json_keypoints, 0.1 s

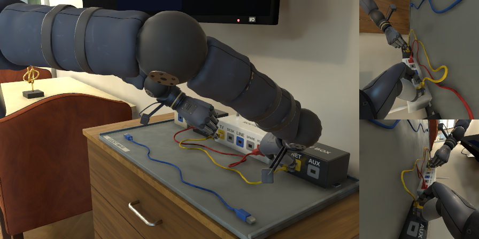R 647 -425 901, 70 1 -72, 2 100 4, 3, tips 15 34 124, 16 59 125, 7 45 63, -10 43 56, -22 42 51. L 660 -156 900, 72 -7 -69, 9 100 0, 3, tips 15 -34 124, 17 -58 125, 7 -45 63, -10 -44 55, -22 -42 51. Base. Camera -27 -876 1247, 59 75 -29, 79 -61 0
{"right": {"points": [563.1, -426.6, 986.7, 646.4, -436.7, 900.2, 647.0, -413.6, 901.1], "thumb": [15.4, 33.9, 124.1], "index": [15.7, 58.7, 125.1], "middle": [6.6, 45.2, 62.9], "ring": [-9.7, 42.9, 55.8], "little": [-21.9, 41.9, 50.8]}, "left": {"points": [574.3, -148.4, 983.3, 661.4, -144.8, 900.0, 659.4, -167.7, 900.2], "thumb": [15.4, -33.6, 124.4], "index": [16.6, -58.3, 124.6], "middle": [6.7, -45.0, 62.8], "ring": [-9.9, -43.7, 55.2], "little": [-22.0, -41.9, 50.8]}, "base": [0.0, 0.0, 0.000]}

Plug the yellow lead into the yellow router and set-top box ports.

{"right": {"points": [566.1, -426.4, 987.5, 649.5, -435.0, 901.0, 649.9, -415.0, 901.8], "thumb": [17.6, 46.9, 120.0], "index": [18.5, 45.7, 120.3], "middle": [6.5, 45.3, 62.9], "ring": [-9.8, 43.1, 55.6], "little": [-21.4, 41.3, 50.9]}, "left": {"points": [577.8, -147.5, 984.0, 664.8, -145.3, 900.9, 663.1, -165.2, 901.0], "thumb": [17.0, -47.9, 120.1], "index": [17.6, -45.3, 120.6], "middle": [6.7, -45.0, 62.9], "ring": [-9.8, -43.2, 55.5], "little": [-21.4, -41.0, 51.5]}, "base": [-0.1, 0.0, 0.000]}
